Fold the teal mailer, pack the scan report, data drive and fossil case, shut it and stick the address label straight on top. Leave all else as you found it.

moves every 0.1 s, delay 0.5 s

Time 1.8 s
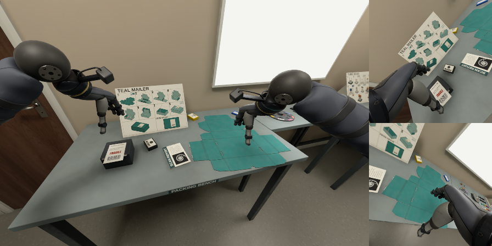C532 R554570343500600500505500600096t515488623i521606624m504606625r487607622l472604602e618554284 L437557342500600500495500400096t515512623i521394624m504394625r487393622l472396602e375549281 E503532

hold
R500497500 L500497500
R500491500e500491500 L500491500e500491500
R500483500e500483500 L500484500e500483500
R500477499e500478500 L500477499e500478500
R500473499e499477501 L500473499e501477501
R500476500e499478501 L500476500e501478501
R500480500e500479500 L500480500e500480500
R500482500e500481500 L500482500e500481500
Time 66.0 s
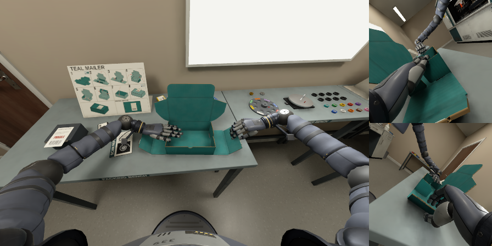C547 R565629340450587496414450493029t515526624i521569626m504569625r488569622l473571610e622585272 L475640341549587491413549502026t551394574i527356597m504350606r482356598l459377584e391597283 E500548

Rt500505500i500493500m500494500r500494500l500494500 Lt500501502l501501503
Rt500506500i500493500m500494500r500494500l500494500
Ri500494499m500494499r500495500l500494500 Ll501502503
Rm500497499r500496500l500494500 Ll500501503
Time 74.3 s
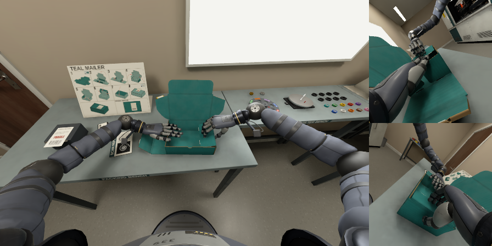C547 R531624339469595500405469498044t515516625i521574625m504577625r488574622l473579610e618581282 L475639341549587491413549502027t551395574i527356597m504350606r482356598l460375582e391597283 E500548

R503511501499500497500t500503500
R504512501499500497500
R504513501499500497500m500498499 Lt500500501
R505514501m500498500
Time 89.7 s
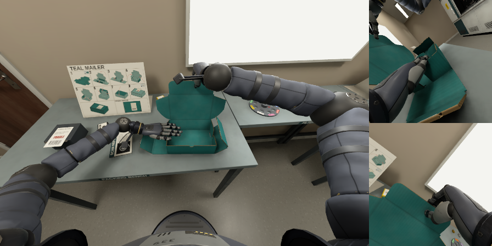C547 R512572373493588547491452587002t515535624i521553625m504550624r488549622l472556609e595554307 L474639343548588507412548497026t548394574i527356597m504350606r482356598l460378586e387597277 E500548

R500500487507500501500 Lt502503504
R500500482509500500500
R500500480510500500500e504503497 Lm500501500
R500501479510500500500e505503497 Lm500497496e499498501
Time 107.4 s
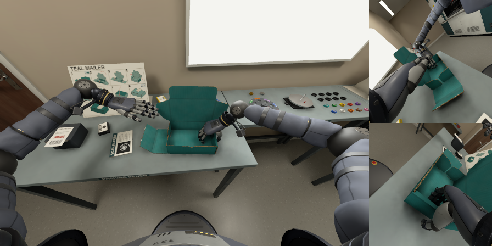C547 R533636341507600501400507497062t515508624i521583625m504585625r488586621l473588609e612571294 L448602343534594496406534509029t555397575i527356597m504350606r482356598l460377585e377576281 E500548

Lt503573542i495528521m500530516r503517514l504505507
Ri499511500 Lt461589541i496527517m500533514r505532520l508511512
Lt445570524i498519510m500526507l509513512
Lt454540506r502519508l506509507
Ri499511500 Lt477521497l504506505
Ri499512500 Lt490510497m500502500l502504503
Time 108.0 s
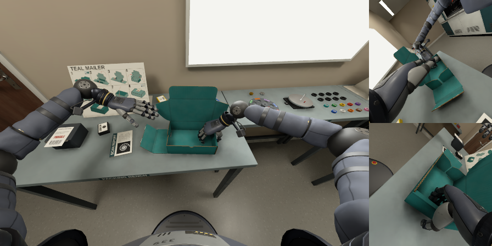C547 R533636341507600501400507497062t515508624i521584625m504585625r488586621l473588609e612571294 L448602343534594496406534509051t577437601i523375614m504367619r484364606l462379588e377576281 E500548

L499502502t495495499i500507501m500508499r500509501l502508505
Rm500503501 L498504503499500499500t497486500i500512501m500513499r500513501l501510505
L497507503499500498500t499485501i500513501m500511500r500513500l501509504
Ri499513499 L496509503500500497500t500487500i500512500m500513500r500511500l500508503
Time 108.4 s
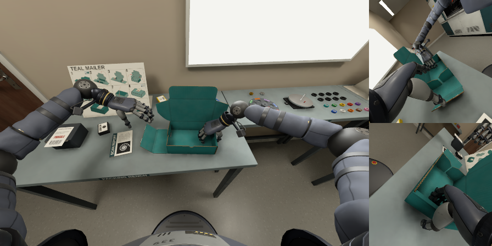C547 R533636341507600501400507497062t515508624i521584626m504586625r488586621l473588609e612571294 L448602343534594496406534509096t520506625i521394624m504393626r487392621l470392600e377576281 E500548

L494510503500500497500t500487500i500512500m500512500r500511500l500508503
L493510503499500497500t500488500i500511500m500512500r500512500l500515502
Ri499513498 L493512503499501496500t500489500i500512500m500512500r500512500l500516501
L493514504499501496500t500491500i500512500m500512500r500512500l500512500
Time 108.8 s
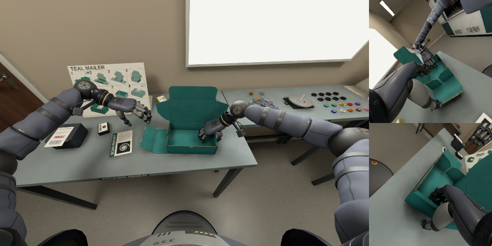C547 R533636341507600501400507497062t515508624i521584626m504586626r488586621l473588609e612571294 L448603343535594496407535509077t515497624i521406625m504405625r488405622l472404606e377576280 E500548

Ri499513498 L493515503499500496500t500492500i500511500m500512500r500511500
Rm500502501 L493516503499500495500t500496499i500503499m500501499r500506500l500504500
L493517503499500495500t500501500i500503500m500502500
Ri500508500 L495517503500500496500t500498500i500503500r500501500l500503500
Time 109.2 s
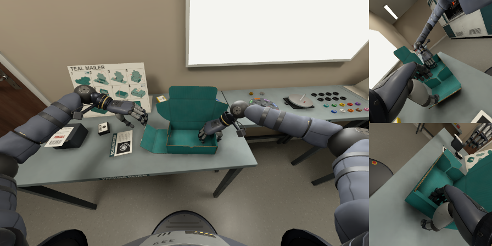C547 R534636341507600501400507497063t515508624i521585626m504586626r488586621l473588609e612571294 L445607343540592495409540509048t515483624i521420626m504420625r488420622l472420609e377579279 E500548

Ri500506500 L497517503500500497500t501487497i500509498m500506499
Ri500505501 L500517502t500500501i500501500m499500500r500501500e502504501
Ri500504500 L502516502499500499500t501492498i500504499m500503499
Ri501503500 L503514502t499505501i500496501m500500501
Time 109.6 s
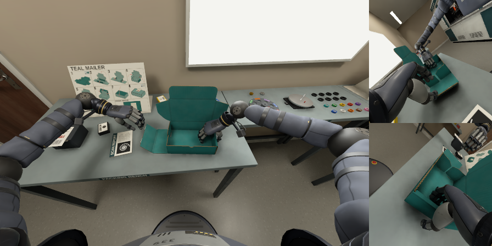C547 R533636341507600501400507497065t515508624i520590625m504586625r488586621l473588609e612571293 L443613343546588494412547509033t515476624i521429625m504427625r488429622l472427609e378582278 E500548

Ri501502500 L504513502
Ri501501500 L504511502
Ri501500501m499503502 L505509501
L506508501
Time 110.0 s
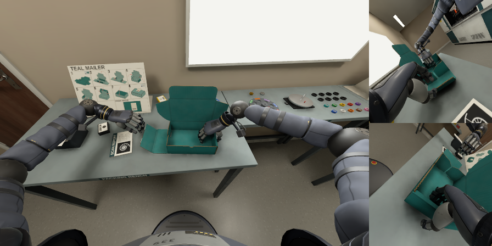C547 R533636341507600501400507497065t515508624i520590625m504585625r488586621l473588609e612571293 L442620343549587494414550509024t515472624i521434625m504431625r488431622l472428609e379584278 E500548

Ri501499501 L506507502
Ri501499500 L506506502
Ri501498500m498505501 L506506502
L507506502
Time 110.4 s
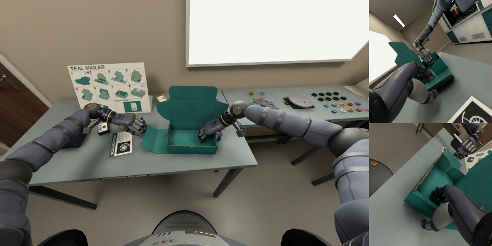C547 R533636341507600501400507498064t515508624i521589625m505585625r488586621l473588609e612571293 L444624343549587494414550509028t515474624i521432625m504431625r488431622l472428609e380587278 E500548

Ri501497500 L506506502
Rm498506501 L506505501
Ri502496500 L505504501
Ri502496501m498507501
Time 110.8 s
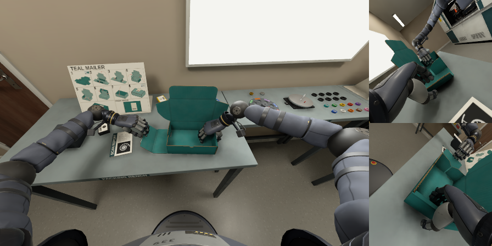C547 R533636341507600501400507498063t515508624i521589625m505584625r488586621l473588609e612571293 L447627343549587494414550509028t515474624i521432625m504431625r488431622l472428609e381588278 E500548

Ri502495501
L500501502
Ri501494501
Rm499506502 L500502502
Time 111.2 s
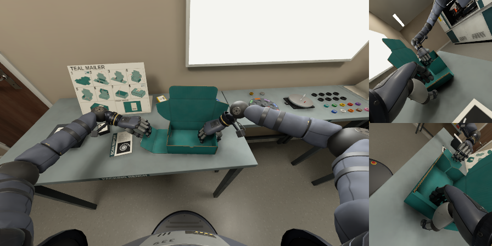C547 R533636341507600501400507498063t515508624i520588625m504584625r488586621l473588609e612571293 L449628343549587494414550509028t515474624i521432625m504431625r488431622l472428609e382589278 E500548

Ri501493501 L500502502501501500500
L500502502t500496500i500504500m500505500r500505500l500505500
Ri501493501
Ri501492501m500507502 Lt500496500i500504500m500505500r500505500l501505500
Rm500507501 Lt500497500i500504500m500505500r500505500l501505500
Lt500497500i500504500m500505500r500505500l500505500
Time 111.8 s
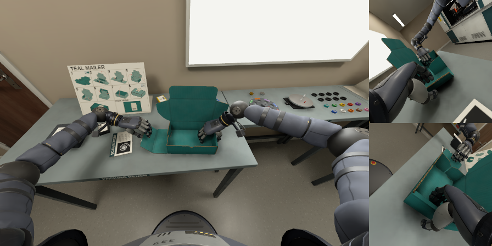C547 R533636341507600501400507498064t515508624i521588625m503585625r488586621l473588609e612571294 L449629343549587494414550510028t515474624i521432625m504431625r488431622l472428609e383589279 E500548

Ri501491500 Lt500497500i500504500m500505500r500505500l500505500
Rm500507501 Lt500497500i500505500m500505500r500506500l500505500
Lt500497500i500505500m500505500r500505500l500505500
Ri500491500 Lt500497500i500505500m500505500r500506500l500505500
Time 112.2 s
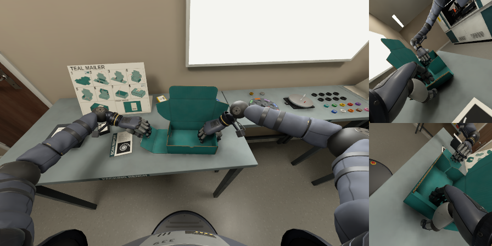C547 R533636341506600501400506498063t515508624i521587626m504585626r488586621l473588609e612571293 L449629343549587494414550510018t515470624i521436625m504437625r488437622l473435609e383589279 E500548

Ri500490500 Lt500496500i500505500m500506500r500505500l500505500
Lt500496500i500505500l500504500
Lt500496500i500505500
L503499502500500501500t500495499i500503499m500502499r500505500l500505500
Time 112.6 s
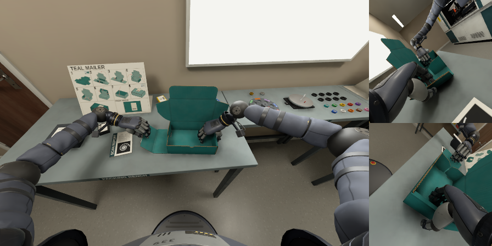C547 R533636341506600501400506498063t515508624i522587626m504585625r488586621l473588609e612571293 L449629343549587494414550510009t515466624i521442625m504444626r488444622l472441609e383589279 E500548

Ri500489500m500508501 L506494502500500505500t502482493i499509496m500505497
L510489502501500510500t504470485i499514492m500509494
L514485501502500514500t504467483i499516492m501509495r501506497
Ri500489499 L516485501502500516500i498518492m501511495r502507496e498480511
